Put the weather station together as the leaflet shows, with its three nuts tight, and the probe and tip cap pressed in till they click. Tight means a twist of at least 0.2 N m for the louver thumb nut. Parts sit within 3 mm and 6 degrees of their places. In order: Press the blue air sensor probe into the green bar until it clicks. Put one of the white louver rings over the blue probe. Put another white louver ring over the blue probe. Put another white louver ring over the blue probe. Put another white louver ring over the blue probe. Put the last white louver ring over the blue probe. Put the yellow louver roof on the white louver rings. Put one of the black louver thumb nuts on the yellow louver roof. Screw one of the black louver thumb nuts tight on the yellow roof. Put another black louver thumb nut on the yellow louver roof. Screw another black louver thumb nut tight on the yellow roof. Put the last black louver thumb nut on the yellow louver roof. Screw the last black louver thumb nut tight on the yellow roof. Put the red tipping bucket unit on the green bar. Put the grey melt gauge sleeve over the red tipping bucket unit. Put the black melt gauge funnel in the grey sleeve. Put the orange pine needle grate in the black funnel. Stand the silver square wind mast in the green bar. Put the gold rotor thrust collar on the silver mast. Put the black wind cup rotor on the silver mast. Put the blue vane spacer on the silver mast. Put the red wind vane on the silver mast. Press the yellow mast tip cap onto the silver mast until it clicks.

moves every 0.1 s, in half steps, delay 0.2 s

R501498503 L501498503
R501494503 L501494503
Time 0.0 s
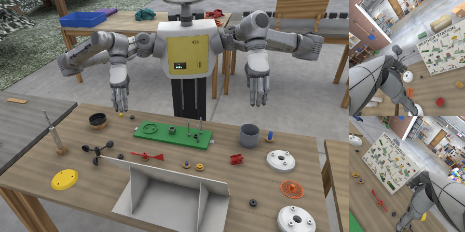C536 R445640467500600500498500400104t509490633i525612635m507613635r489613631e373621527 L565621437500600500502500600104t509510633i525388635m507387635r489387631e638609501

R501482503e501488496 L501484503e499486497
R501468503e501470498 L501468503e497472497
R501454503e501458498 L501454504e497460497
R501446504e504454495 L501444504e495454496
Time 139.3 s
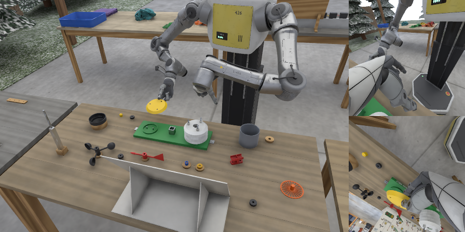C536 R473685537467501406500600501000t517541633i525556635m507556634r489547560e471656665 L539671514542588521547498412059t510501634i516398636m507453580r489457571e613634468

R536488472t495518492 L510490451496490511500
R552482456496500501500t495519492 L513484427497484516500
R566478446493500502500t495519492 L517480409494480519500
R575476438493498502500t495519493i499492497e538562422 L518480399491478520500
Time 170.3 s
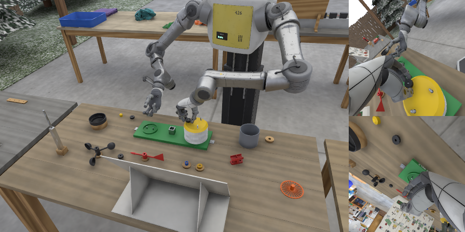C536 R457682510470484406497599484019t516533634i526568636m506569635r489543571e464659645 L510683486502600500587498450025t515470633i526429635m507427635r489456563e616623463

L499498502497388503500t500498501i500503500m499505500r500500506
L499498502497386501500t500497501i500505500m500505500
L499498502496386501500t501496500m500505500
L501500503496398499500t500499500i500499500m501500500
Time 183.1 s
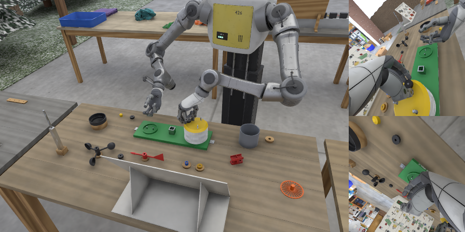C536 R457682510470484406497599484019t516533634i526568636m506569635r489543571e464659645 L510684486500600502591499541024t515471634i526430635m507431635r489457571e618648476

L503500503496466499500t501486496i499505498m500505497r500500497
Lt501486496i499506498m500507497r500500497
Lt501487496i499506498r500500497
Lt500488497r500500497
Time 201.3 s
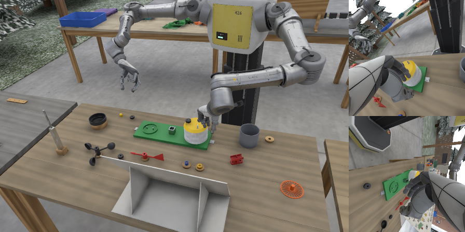C536 R433664534482571432598519494036t514525634i526577636m506576635r489543571e438597648 L533677459500600500544500410033t515474634i526425635m507425636r489456571e622610459

R496550501533512481500e491524443 L538510462499468502500
R496552499533512483500 L531508468499474502500
R496552499535514484500 L527506475500480500500
R498554499536516486500 L518502483500486500500
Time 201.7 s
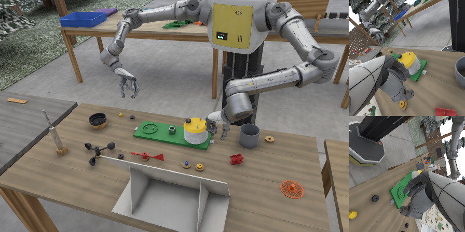C536 R432676535490587451599505488036t514525634i526577636m506576635r489543571e436603638 L541680450500600501566500425033t515474634i526425635m507425636r489456571e634610459

R499552497535516488500 L511500491500492500500
R499552496533514490500 L507500498500496500500
R501548496532514493500
R501540496527512496500 L502498501
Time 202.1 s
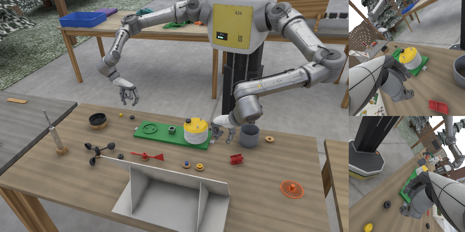C536 R431688536497597476598498478036t514525634i526577636m506576635r489543571e436609626 L544681446500600501574500432033t515474634i526425635m507425636r489456571e639609459

R501528498520510498500
R502522501515508499500
R502514501510506501500
R502506501
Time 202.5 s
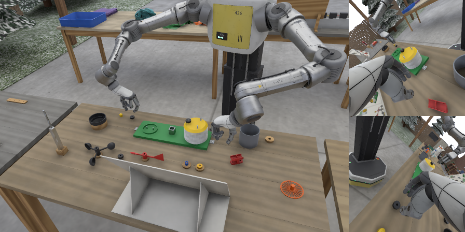C536 R431697536500600495595498469036t514525634i526577636m506576635r489543571e437614616 L545681446500600501574500433033t515474634i526425635m507425636r489456571e639609459

R504500501502500501500e501498485
hold
R502498501
hold
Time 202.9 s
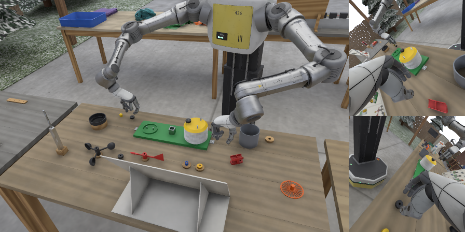C536 R431700536500600500594500467036t514525634i526577636m506576635r489543571e437614614 L545681446500600501574500433033t515474634i526425635m507425636r489456571e639609459

hold
R501498503 L501498504
hold
R501500503
hold
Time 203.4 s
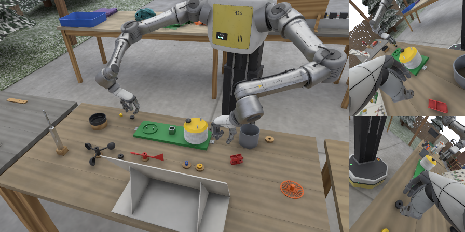C536 R431700536500600500594500467036t514525634i526577636m506576635r489543571e437614614 L545681446500600501574500433033t515474634i526425635m507425636r489456571e639610459

hold
R500512500
R498528499
R500536500
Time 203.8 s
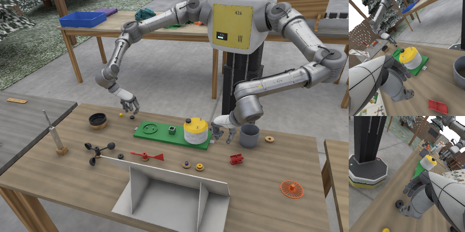C536 R431700536500600500594500467036t514525634i526577636m506576635r489543571e437614614 L544681446500600501574500433033t515474634i526425635m507425636r489456571e639610459

R500534500
R502526501
R502516501
R504508501
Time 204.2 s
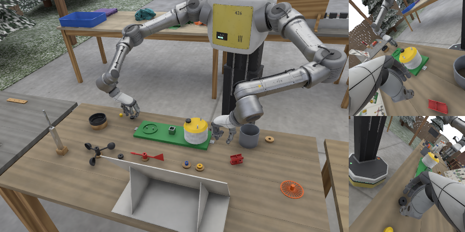C536 R430707535500600500594500467036t514525634i526577636m506576635r489543571e439619611 L544681446500600501574500433033t515474634i526425635m507425636r489456571e639610459

hold
hold
Rt500503500i500498500m500499500
Rt501506500i500494500m500495500
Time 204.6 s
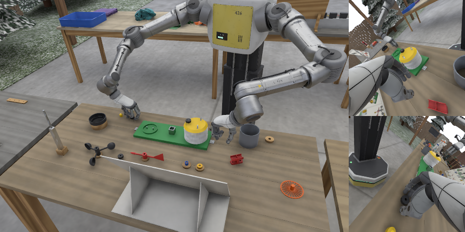C536 R430710536500600500594500467036t514525634i526577636m506576635r489543571e439620610 L544681446500600501574500433033t515474634i526425635m507425636r489456571e639610459

hold
Rt501505500i500494500m500495500
Rt501504500i500494500m500495500
Ri500494500m500495500
Rt500499500i500499500m500495500
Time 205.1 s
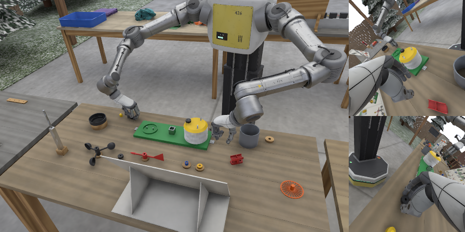C536 R430710536500600500594500467024t515531634i526571636m506571635r489543571e439620610 L544681446500600501574500433033t515474634i526425635m507425636r489456571e639610459

Rm500495500
Rt500501500i499497500m501500500
Rt501507499i499495499m500499499
Rt501509498i499495499r500500497
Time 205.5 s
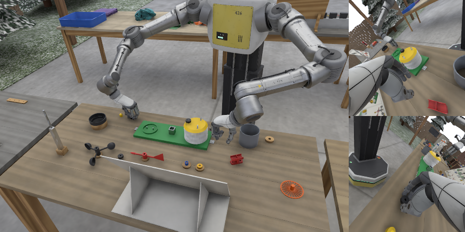C536 R430710535500600500594500467020t515530634i526568636m506566636r489543571e439620610 L544681446500600501574500433033t515474634i526425635m507425636r489456571e639610459

Rt501508498m500498499
Rt501508498i500495498m500497499r500500497
Rt501507498r500500497
Rr500500497
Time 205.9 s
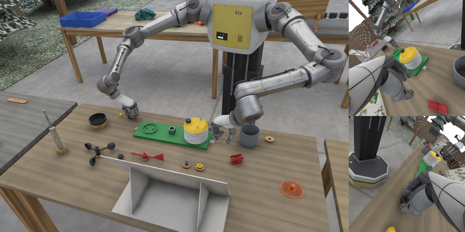C536 R430710536500600500594500467018t515532634i525567636m507566635r489544569e439620610 L544681446500600501574500433033t515474634i526425635m507425636r489456571e639610459

R502494501
R502482501r500501498
R504466499498496499500
R521454492498484499500t501508498r500501498e495476490
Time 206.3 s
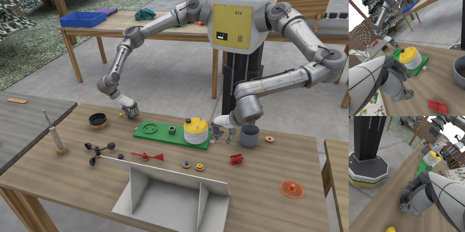C536 R430710535500600500594500467018t515532634i526566635m507565635r489544565e439620610 L544681446500600501574500433033t515474634i526425635m507425636r489456571e639610459

R539446483500474500500r500501498
R559446473500468500500t501509498i499495499
R574452465500464500500t501510498i498494499m500497499
R581460463500462500500t501510498r500501499
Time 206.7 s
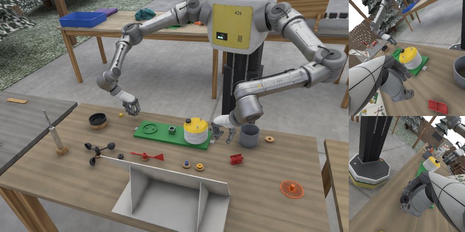C536 R434701534500600499597500477018t515532634i526566636m507565635r489545563e438615610 L544681446500600501574500433033t515474634i526425635m507425636r489456571e639610459

R582464461500462500500e510492444
R584468462501462498500t501509498i499493498r500501499e513494435
R583470459501464498500e517498434
R584470460501464498500e520500431
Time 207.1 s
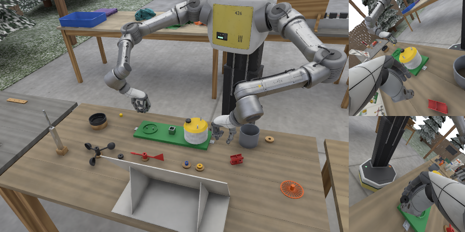C536 R450693526500600499600500504017t516532634i526567636m507566635r489546561e439613602 L544681446500600501574500433033t515474634i526425635m507425636r489456571e639610459

R584470460500462500500e524496426
R584472462500462500500
R584470462498462499500
R584470462499464497500
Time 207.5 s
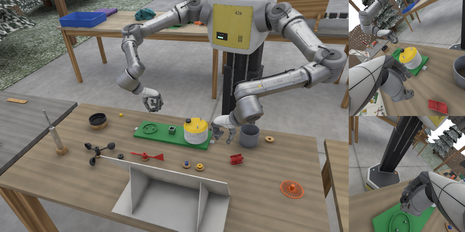C536 R468687517500600499595500531017t516532634i526567636m507565635r489547561e442611589 L545681446500600501574500433033t515474634i526425635m507425636r489456571e639609459

R584470462501464498500
R582472461500464500500e545492418
R582472461500462500500e552490418
R584470462500462500500e558492420
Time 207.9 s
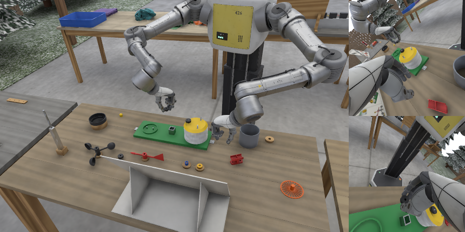C536 R485681509502600499583499555017t516532634i526567636m507565635r489547561e449611574 L545681446500600501574500433033t515474634i526425635m507425636r489456571e639609459

R584470462500464500500e561488423
R584474462498464499500
R584476462498462499500
R579482463498464499500
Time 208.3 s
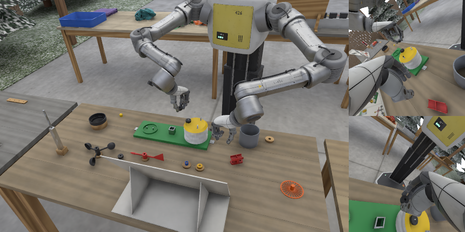C536 R503675500502600499565499576017t516532634i526567636m507565635r489547561e460609558 L545681446500600501574500433033t515474634i526425635m507425636r489456571e639609459

R574492467500468500500e581486432
R559508475500472500500e570476447
R541518484498478499500e558490458
R521522494498486499500
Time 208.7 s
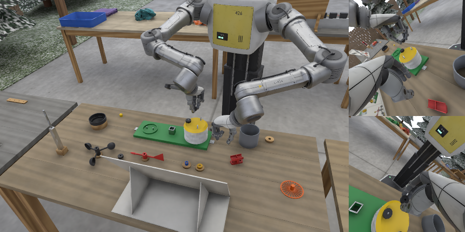C536 R520672491503600500543499590017t516532634i526567636m507565635r489547561e475607544 L545681446500600501574501433033t515474634i526425635m507425636r489456571e639609459

R506522502
R499512504
hold
R499498502
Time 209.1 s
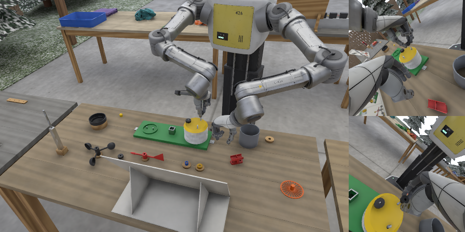C536 R525676489503600500533499594017t516532634i526567636m507565635r489547561e482606539 L545681446500600501574501433033t515474634i526425635m507425636r489456571e639609459

hold
hold
hold
R498496506
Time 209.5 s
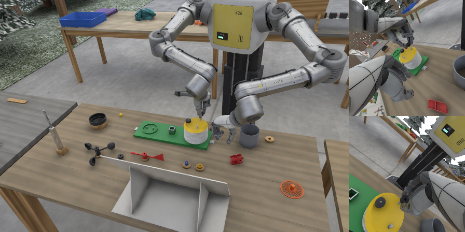C536 R525677489503600500533499594017t516532634i526567636m507565635r489547561e483607539 L545681446500600501574501433033t515474634i526425635m507425636r489456571e639609459

R498496506
hold
hold
R501502503503500503500e519498487
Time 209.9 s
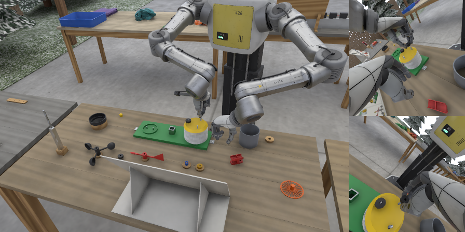C536 R525677489503600500533500594017t516532634i526567636m507565635r489547561e482606539 L545681446500600501574501433033t515474634i526425635m507425636r489456571e639609459

R504508501506500506500e528492484
R504510501506500506500e531492481
R501510503503500505500e521494488
R499510504e513500492
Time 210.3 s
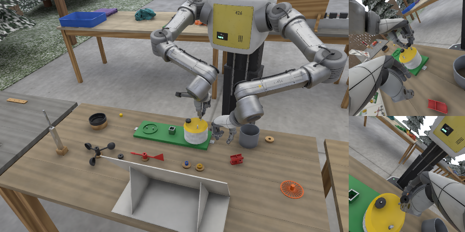C536 R525678489500600503533498594017t516532634i526567636m507565635r489547561e484605538 L545681446500600501574500433033t515474634i526425635m507425636r489456571e639609459

R499510504
R499512504500500500500
R499512504
R499510504
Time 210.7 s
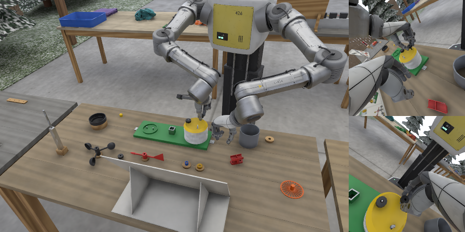C536 R525681489498600503533497594017t516532634i526567636m507565635r489547561e487605536 L545681446500600501574500433033t515474634i526425635m507425636r489456571e639610459

R501508503
R501504503
hold
hold
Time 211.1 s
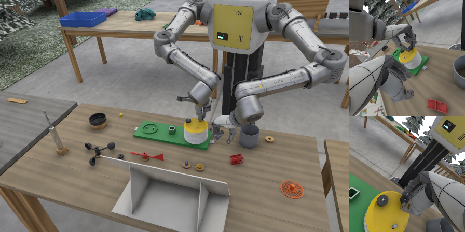C536 R525683489498600504533497594017t516532634i526567636m507566635r489547561e487607536 L545681446500600501574501433033t515474634i526425635m507425636r489456571e639609459

R497498503497500497500t501507498i499494498m500497499r500500499
R497496503493508496500t500502500i500498500m500499500r500500499
R497498503494546498500t500501500i500499500r500500501
R497498503498586499500t500501500i500499500m500499500r500500501e439504539
R495498503498608499500t500501500
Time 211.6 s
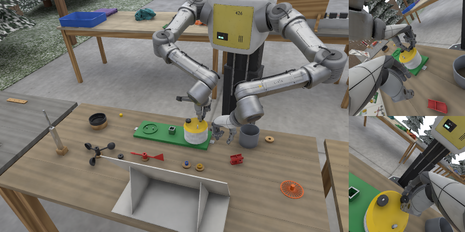C536 R525683489500600501535499594018t516532634i526567636m507566636r489547560e485607537 L545681446500600501574501433033t515474634i526425635m507425636r489456571e639610459

R497498503498614499500e414498565
R497498503499614497500m500498499
R497496503499614497500e423486570
R497498503499606497500t500502499i499498499
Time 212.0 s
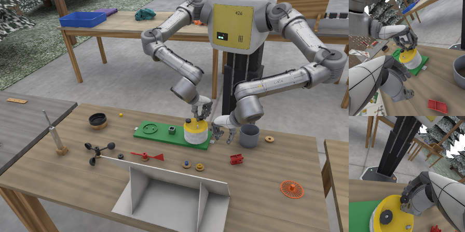C536 R525683489499600500587501549020t515531635i527568637m507567636r489547561e470606548 L545681446500600501574501433033t515474634i526425635m507425636r489456571e639609459

R497498503496598499500m500497499e452446543
R497498503496588499500t500502499i499497499
R499496504497576497500t500502499e474466529
R502496507499568496500m499497498e473548544
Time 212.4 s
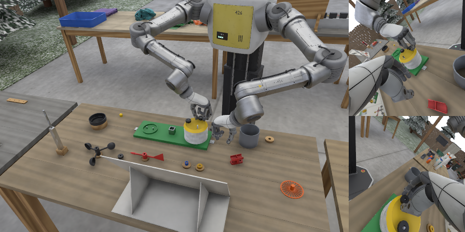C536 R525683488498600501597502475019t515532634i526568636m507567636r489547561e457599560 L545681446500600501574501433033t515474634i526425635m507425636r489456571e639609459

R504498508499572497500t500504499i499495498r500497510e474628567
R502500507498590499500t501510498i499494498m500496498r500497507
R501498504496608501500t501515496i499494498m500495498r500499502
R501498503496614501500t501516496i499492498m500492498
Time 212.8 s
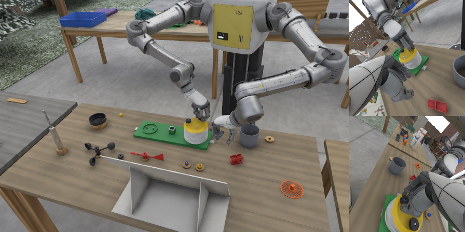C536 R525683489499600502571502430019t515530634i526566636m507566635r489545564e451606569 L545681446500600501574501433033t515474634i526425635m507425636r489456571e639609459

R501498503496616501500t501510497i499494498m500495498r500500499
R504498501497614501500t500502500i500499500m500499500r500499502
R504496501497588501500t500499500i500501500m500501500
R504498501499506502500t500499500m500502500e506502494
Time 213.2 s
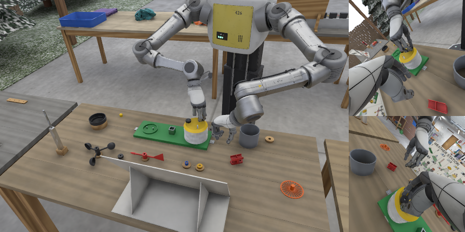C536 R524683489501600501499501400018t516532634i526566636m507566635r489544566e458633574 L545681446500600501574500433033t515474634i526425635m507425636r489456571e639609459

R501498503499428502500i500502500e450446519
R497498503499392502500t500499500m500501499
R496498505500386500500t500497500i500504500m500503500
R499496504501386498500t500498500m500504500
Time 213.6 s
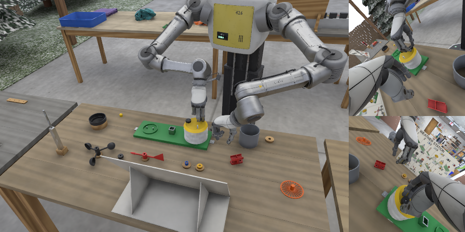C536 R525683489500600500488500401022t515529634i526568636m507568636r489543568e461636573 L545681446500600501574501433033t515474634i526425635m507425636r489456571e639609459

R499496502499392496500t500499500e473360466
R498494499499406496500t500501500i500503500m500502500r500500501
R494494498499420497500i500502500r500500502e516392444
R496494499501424498500r500500502e525458456
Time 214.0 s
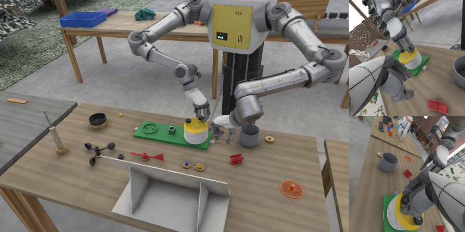C536 R525684489499600501564501423028t515528634i526571636m507572635r489543568e451613571 L545681446500600501574500433033t515474634i526425635m507425636r489456571e639610459

R499494502503414499500r500500502e534524461
R503494505503404499500
R504496506503396497500
R505496504503390499500t500502500i499497500m500498500
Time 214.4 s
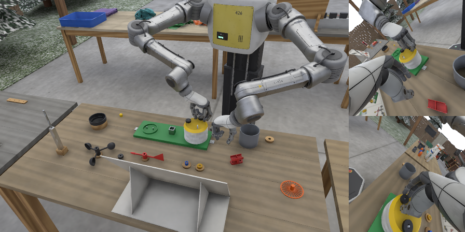C536 R524683488499600499596501472028t515528634i526573636m507573635r489543570e455602562 L545681446500600501574500433033t515474634i526425635m507425636r489456571e639610459

R505496504503386499500t501505500i499493500m500495500e592514418
R503496503502386501500t501505500m500495500
R501496503501386503500t501504500m500496500e600496425
R501498504501396503500t500504499i500496499m500498499
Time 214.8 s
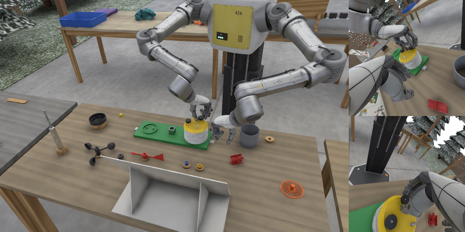C536 R525683489501600499588500548024t515530634i525570636m507570635r489543571e469608549 L545681446500600501574500433033t515474634i526425635m507425636r489456571e639609459

R499498504501468503500t501509497i499493497m499497498r500500497
R499498504501554503500t501512496i499492497m499496497e471500518
R496498505502602501500t501510497r500500497
R496498505500612500500t501514496i499491498m500495499r500500497
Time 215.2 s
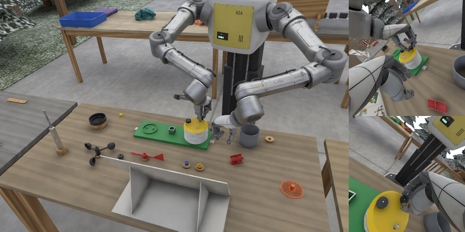C536 R525683489501600500546500589018t516533634i526568636m507567635r489543570e482608540 L545681446500600501574501433033t515474634i526425635m507425636r489456571e639609459

R499496504500614500500t501514496i499490497r500500497e419500568
R499496504501614498500t501514496r500500497
R499498504499608497500t501514496r500501497e433476564
R499498504496600499500t501513496r500501497e449450547
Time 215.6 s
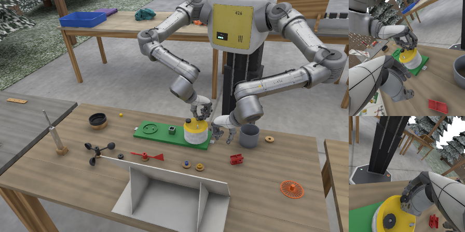C536 R525683488499600500595501532016t516534634i526568636m506565634r489543566e466608552 L545681446500600501574500433033t515474634i526425635m507425636r489456571e639609459

R499498504496592499500t501513497i498492498m500497499r500501497
R500498506499582497500t501512497r500501498e468490540
R504498508499574497500t500512497e475572553
R504500506499582497500t500511497i498492498r500502499e486642569
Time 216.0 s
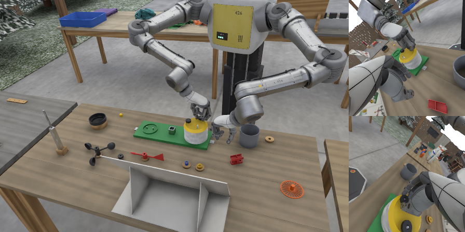C536 R524683488498600501592502460016t516534634i527568636m507565634r489544562e455598562 L545681446500600501574501433033t515474634i526425635m507425636r489456571e639609459

R503498505496598499500t500510497i499494498m500498499
R503498505496610501500t500508498m500499500
R503498503496614501500t500507498i499495498
R504498501497616501500t500504499i499497499m500499499
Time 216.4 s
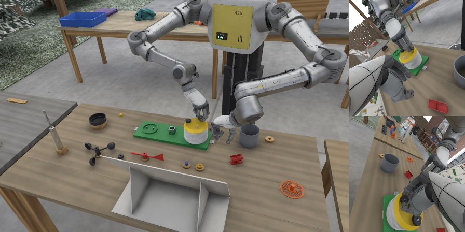C536 R524683489500600502552501415017t516533634i526568636m507565635r489546560e452620574 L544681446500600501574500433033t515474634i526425635m507425636r489456571e639609459

R504498501497614501500t500501500i500500501m500499500
R504498501499588502500t500501500i500501500m500501500
R504498501499546504500t500500499i500501500
Ri500502500m500501500
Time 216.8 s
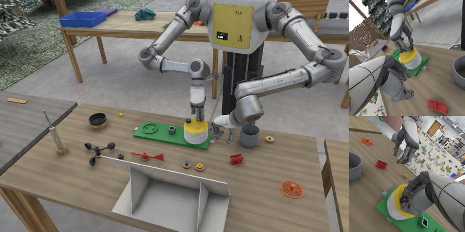C536 R524683489501600500473501404019t515532634i526568636m506566635r489547560e465642573 L545681446500600501574500433033t515474634i526425635m507425636r489456571e639609459

R501498503499502502500t500500499i500502500m500502500
Rt500497500i500505500m500505500
hold
hold
